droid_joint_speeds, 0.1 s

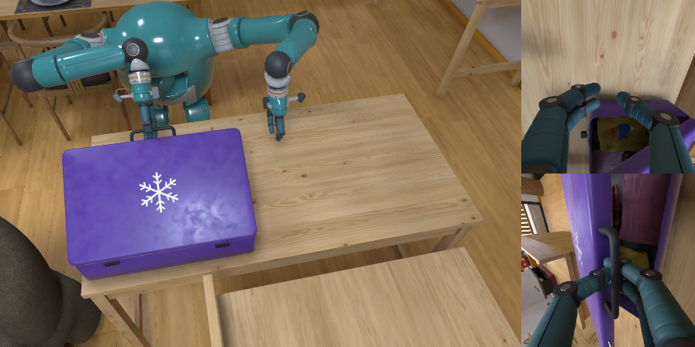R joints 138 57 -69 116 -105 97 88, 540 -55 249, 66 -1 -75, -75 0 -66, 0, tips 0 1 141, 12 2 145, -12 3 145. L joints 140 83 -90 90 -73 95 36, 561 316 202, 10 0 -99, 99 0 10, 21, tips 0 20 145, 12 -18 147, -12 -18 147. Torso joints 327. Base. Camera 1386 76 1097, -60 14 -79, 21 98 1

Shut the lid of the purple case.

[-0.03, 0.01, -0.01, 0.10, -0.07, 0.01, 0.09, 1.00, 0.000, 0.000, 0.000, 0.000, 0.000, 0.000, 0.000, 0.000, 0.000, 0.02, -0.01, 0.01, -0.03, 0.00, 0.03, -0.01, 0.83, 0.000, 0.000, 0.000, 0.000, 0.000, 0.000, 0.000, 0.000, 0.000, -0.012, 0.000, 0.000, 0.00]
